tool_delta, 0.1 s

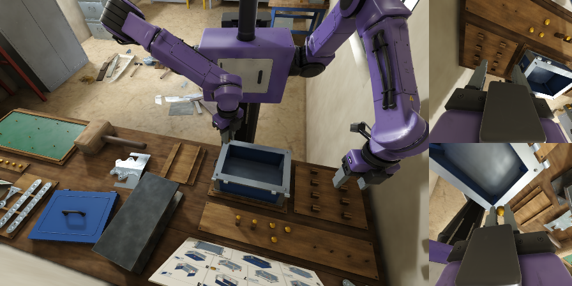R 23 561 468, 0 100 -1, -78 -1 -62, 18. L 352 522 262, 0 100 0, -100 0 10, 56. Base. Camera 765, -3 78 62, 100 4 0

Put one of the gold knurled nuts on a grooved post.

R460469535500499517482 L500500500500500500500 B500500500
